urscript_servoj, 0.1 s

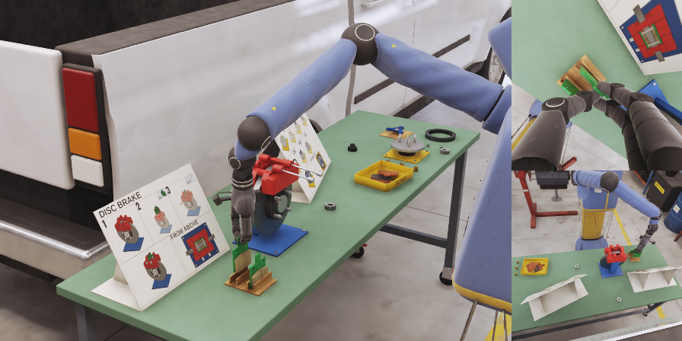R joints 115 -11 -120 82 -66 25 -135, 756 236 138, 8 -12 -99, 72 -68 14, 0, tips 0 -5 175, 15 10 178, -15 4 175. Torso joints 647. Base. Camera -343 1772 1125, 52 -76 -38, -82 -57 0
servoj([2.0084, -0.1938, -2.1022, 1.4337, -1.1457, 0.4276, -2.3584])
rq_move(255)
set_thumb([0.000, -0.005, 0.175])
set_index([0.015, 0.010, 0.178])
set_middle([-0.015, 0.004, 0.175])
set_torso([0.647])
set_base([0.000, 0.000, 0.0000])

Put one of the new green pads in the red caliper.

servoj([2.0585, -0.1850, -2.0781, 1.4327, -1.1738, 0.4744, -2.3760])
set_thumb([0.000, 0.018, 0.161])
set_index([0.015, -0.014, 0.166])
set_middle([-0.015, -0.010, 0.168])
set_base([0.000, 0.000, 0.0002])
